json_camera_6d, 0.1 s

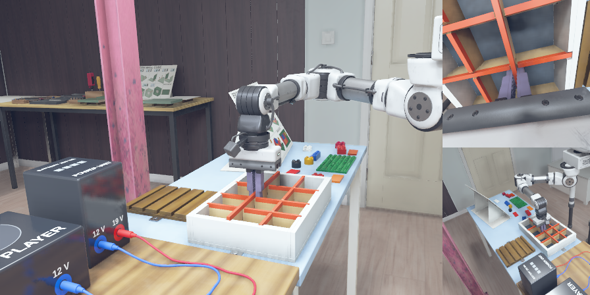R 80 115 926, 4 97 23, -90 -6 43, 5. Base. Camera 385, -4 -97 -23
{"arm": {"position": [0.080, 0.115, 0.926], "rotation": [-0.432, 0.222, -0.874, -0.901, -0.061, 0.430], "gripper": 0.005}, "base": [0.000, 0.000, 0.000]}

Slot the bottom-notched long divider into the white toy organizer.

{"arm": {"position": [0.081, 0.123, 0.928], "rotation": [-0.433, 0.224, -0.873, -0.901, -0.062, 0.430], "gripper": 0.000}, "base": [0.000, 0.000, 0.000]}
